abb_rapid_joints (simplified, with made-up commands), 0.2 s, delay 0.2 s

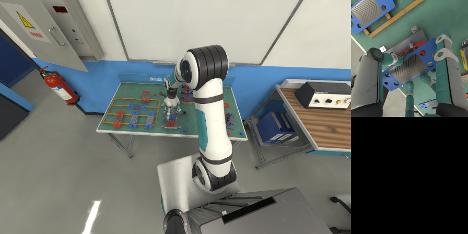R joints -4 30 109 2 40 105, 570 40 117, 2 3 -100, -23 -97 -3, 53, tips 0 -36 138, 95 -31 143, 19 28 138, -19 28 138, -89 -29 145. Torso joints 692. Base. Camera 12 167 828, 56 -16 -82, -27 -96 0
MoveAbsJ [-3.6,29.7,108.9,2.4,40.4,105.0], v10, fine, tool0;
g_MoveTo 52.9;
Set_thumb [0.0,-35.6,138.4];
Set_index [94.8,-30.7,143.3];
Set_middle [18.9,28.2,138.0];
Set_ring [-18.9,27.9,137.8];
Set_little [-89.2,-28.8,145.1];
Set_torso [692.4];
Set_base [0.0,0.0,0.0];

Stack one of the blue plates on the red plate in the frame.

MoveAbsJ [-3.6,28.9,110.8,2.6,39.8,110.5], v40, fine, tool0;
g_MoveTo 38.2;
Set_thumb [0.0,-21.3,130.3];
Set_index [99.4,-32.3,139.7];
Set_middle [16.9,18.2,134.1];
Set_ring [-17.1,18.1,133.9];
Set_little [-88.8,-28.6,145.2];
